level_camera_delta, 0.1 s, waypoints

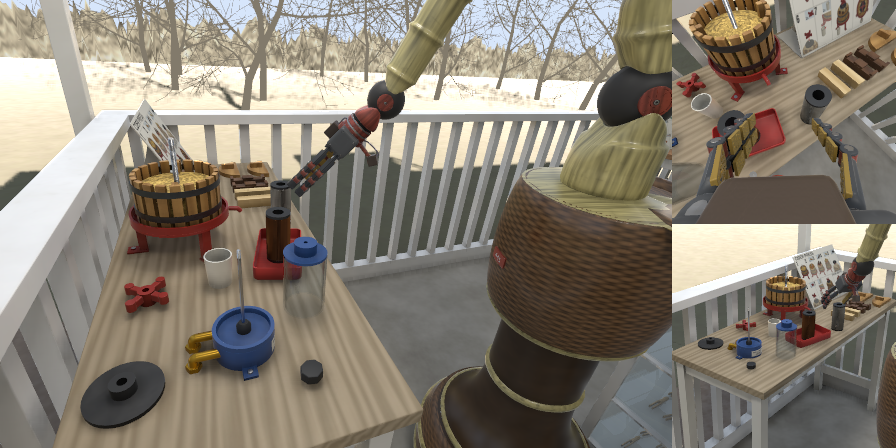R -62 317 856, -64 75 12, 20 1 98, 89. Camera 492, 3 45 89, 100 -6 0

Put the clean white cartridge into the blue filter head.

R491511563501510500500
